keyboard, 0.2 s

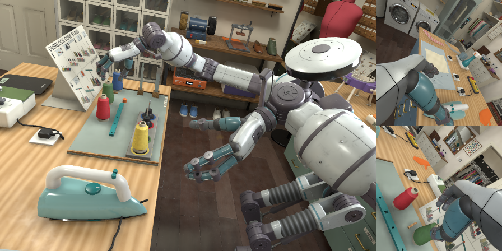R -250 482 1121, -32 94 11, -81 -22 -54, 60, tips 22 18 153, 34 98 154, 10 99 155. L 79 360 518, -89 43 13, 3 -22 97, 119, tips 21 14 152, 30 -130 154, 6 -130 154. Base. Camera 1523, 9 51 85, 98 -18 0

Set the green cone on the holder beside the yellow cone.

R> a13 f2 w22
